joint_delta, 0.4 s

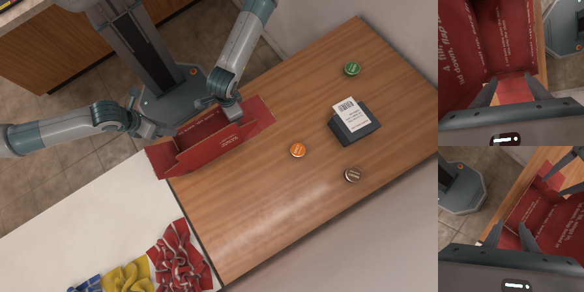R joints 74 37 -96 110 -104 61 -40, 539 -74 135, 3 34 -94, 91 37 16, 44. L joints 77 28 -102 89 78 -71 148, 620 140 83, 0 -2 -100, -100 10 0, 78. Torso joints 835. Base. Camera 950 29 922, -31 2 -95, 54 83 -16

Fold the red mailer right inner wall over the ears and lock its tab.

R547545476522509536282500 L493494499480509502484501 B500500500
